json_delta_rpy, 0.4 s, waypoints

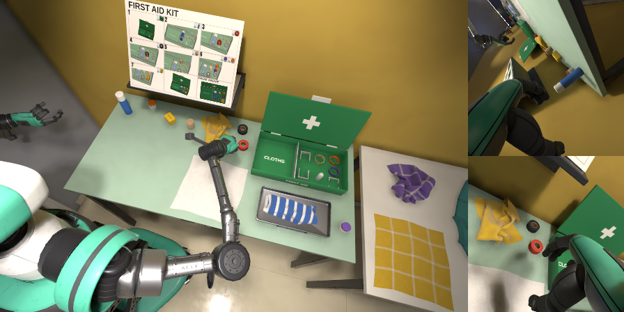R 554 -314 180, 4 0 -100, 98 -19 4, 66, tips 15 6 124, 24 88 125, 6 88 125, -10 40 66, -22 39 59. L 494 499 159, 99 -6 -9, 7 99 13, 73, tips 15 -3 124, 24 -90 125, 6 -91 125, -10 -40 66, -22 -39 59. Base. Camera 98 -474 1019, 47 12 -87, 33 -94 5

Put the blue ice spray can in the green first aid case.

{"right": {"position": {"x": 0.2, "y": 0.0, "z": -0.3}, "rotation": {"roll": -0.1, "pitch": 0.0, "yaw": 0.0}, "thumb": {"thumb_x": -0.1, "thumb_y": 0.6, "thumb_z": -0.1}, "index": {"index_x": 0.0, "index_y": -0.2, "index_z": 0.0}, "middle": {"middle_x": 0.0, "middle_y": -0.2, "middle_z": 0.0}, "ring": {"ring_x": 0.0, "ring_y": 0.2, "ring_z": -0.1}, "little": {"little_x": 0.2, "little_y": 0.0, "little_z": 0.0}}, "left": {"position": {"x": -15.4, "y": -26.0, "z": -43.5}, "rotation": {"roll": -3.9, "pitch": -0.4, "yaw": -0.8}, "thumb": {"thumb_x": 0.0, "thumb_y": 0.2, "thumb_z": 0.0}, "index": {"index_x": 0.0, "index_y": -0.2, "index_z": 0.0}, "middle": {"middle_x": 0.0, "middle_y": -0.3, "middle_z": -0.1}, "ring": {"ring_x": -0.1, "ring_y": -0.1, "ring_z": -0.3}, "little": {"little_x": 0.2, "little_y": 0.0, "little_z": 0.1}}}
